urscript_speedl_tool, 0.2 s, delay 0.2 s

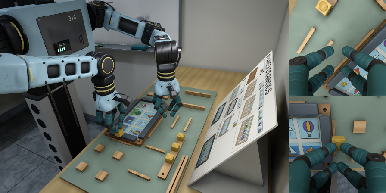R -140 402 508, 2 100 -1, -47 0 -88, 4, tips 19 -9 131, 19 11 131, -19 5 130, -19 -6 130. L 47 406 578, -1 100 1, -99 -1 -16, 11, tips 19 14 131, 19 -14 131, -19 -14 131, -19 13 131. Base. Camera 492, -4 50 86, 100 9 0

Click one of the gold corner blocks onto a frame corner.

speedl(in_tool([-0.075, -0.022, 0.016, 0.00, 0.00, 0.00]), a=5) # right
rq_move(255) # right
set_thumb([0.000, 0.000, 0.000]) # right
set_index([0.000, 0.000, 0.000]) # right
set_middle([0.000, 0.000, 0.000]) # right
set_ring([0.000, 0.000, 0.000]) # right
speedl(in_tool([0.105, 0.041, 0.018, 0.01, 0.02, -1.29]), a=5) # left
rq_move(229) # left
set_thumb([0.000, 0.000, 0.000]) # left
set_index([0.000, 0.000, 0.000]) # left
set_middle([0.000, 0.000, 0.000]) # left
set_ring([0.000, 0.000, 0.000]) # left
set_base([0.000, 0.000, 0.00])
